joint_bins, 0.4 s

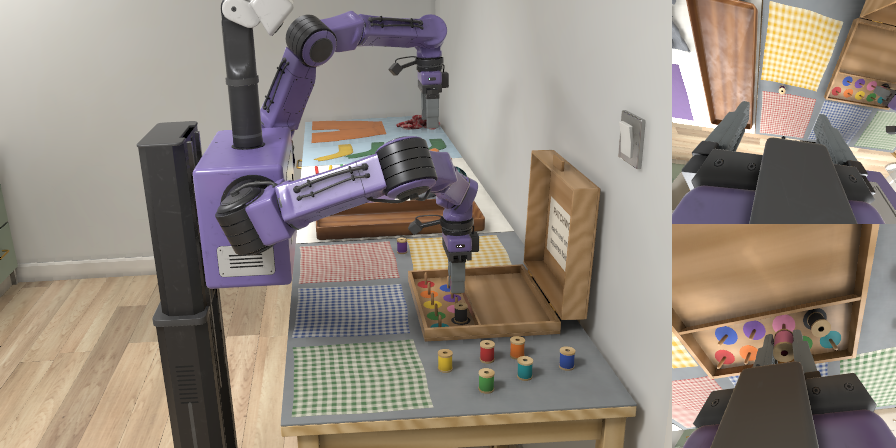R joints 112 12 58 93 -47 -75 91, 475 -7 71, 0 0 -100, 0 -100 0, 26. L joints 161 -15 -35 91 54 -99 -4, 469 368 358, 0 0 -100, 0 -100 0, 94. Torso joints 670. Base. Camera 230 -1493 762, -1 94 -34, 100 -1 -5

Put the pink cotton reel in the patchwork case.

125 126 125 127 124 132 127 61 128 128 128 128 128 128 128 255 128 128 128 128
